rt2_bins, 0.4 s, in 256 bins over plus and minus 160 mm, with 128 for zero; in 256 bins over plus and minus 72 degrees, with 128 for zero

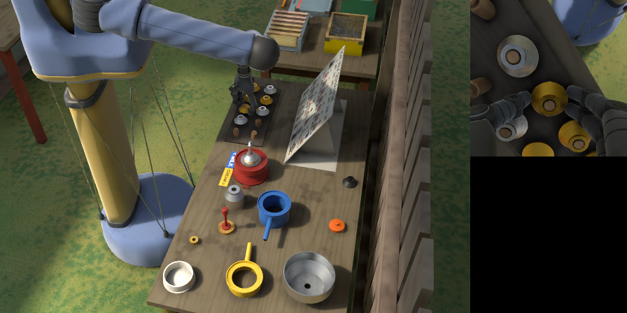R 522 112 27, 0 0 -100, -67 74 0, 54, tips 0 -39 177, 15 37 178, -15 37 178. Base. Camera 698 -1681 1507, -9 70 -71, 100 9 -4

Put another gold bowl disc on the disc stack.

0 129 118 152 127 128 128 195 128 138 126 128 120 126 128 120 126 128 128 128
